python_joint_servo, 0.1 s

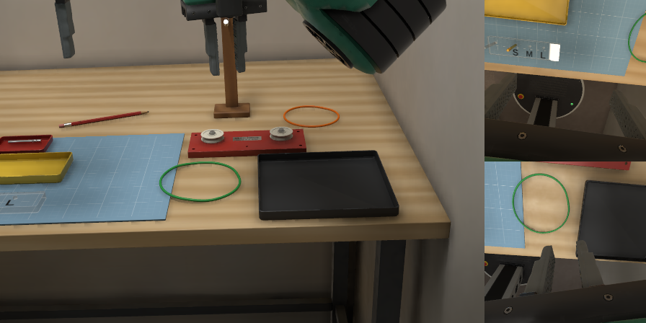R joints 25 36 -31 96 43 -100 10, 558 -317 193, -1 -1 -100, 33 -94 1, 26. L joints 70 12 -96 94 70 -82 85, 500 -49 238, 0 0 -100, 0 -100 0, 110. Torso joints 944. Camera -321 -423 476, 89 9 -44, 8 -100 -4
right.servo_j([0.440, 0.633, -0.535, 1.683, 0.750, -1.753, 0.168])
right.gripper.move(0.026)
left.servo_j([1.226, 0.209, -1.674, 1.641, 1.216, -1.429, 1.477])
left.gripper.move(0.110)
torso.move(0.944)

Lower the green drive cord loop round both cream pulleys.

right.servo_j([0.456, 0.616, -0.548, 1.657, 0.740, -1.739, 0.148])
left.servo_j([1.225, 0.208, -1.674, 1.644, 1.215, -1.430, 1.481])
